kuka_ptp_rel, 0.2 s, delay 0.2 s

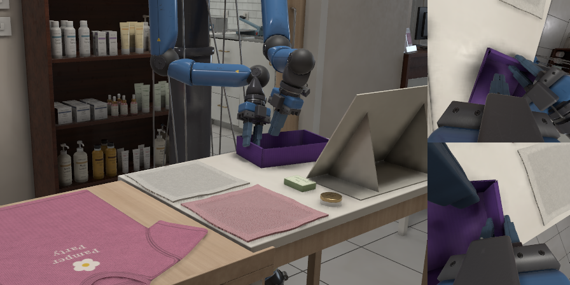R joints -40 -7 97 -30 -88 46, 399 -90 833, 36 -35 -86, -15 -94 32, 25. L joints -27 22 74 17 -102 -56, 460 -52 882, -23 -20 -95, -97 -5 25, 0. Torso joints 759. Base. Camera 1690 -1089 1272, -80 53 -26, 55 84 2

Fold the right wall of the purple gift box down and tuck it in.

R: PTP_REL {A1 0.76, A2 -0.81, A3 1.01, A4 1.09, A5 1.52, A6 0.11}
R: GRIP(13.9)
L: PTP_REL {A1 -1.35, A2 0.75, A3 -1.71, A4 0.10, A5 1.29, A6 1.03}
L: GRIP(5.0)
